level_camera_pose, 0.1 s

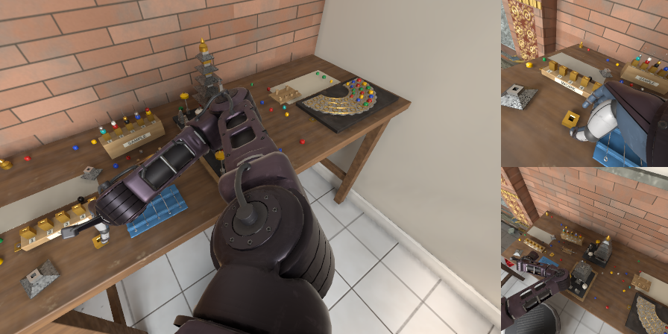R -347 489 231, -32 91 -27, -64 0 77, 25, tips 12 13 104, 12 66 105, 5 36 62, -8 34 56, -18 33 50. Base. Head -75 49. Camera 1329, 0 75 66, 100 0 0
R413622308468591473436500577025t500500500i500500500m500500500r500500500l500500500 B500500500 E500500

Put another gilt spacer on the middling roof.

R412626306467591473436500577025r500500499l499500499
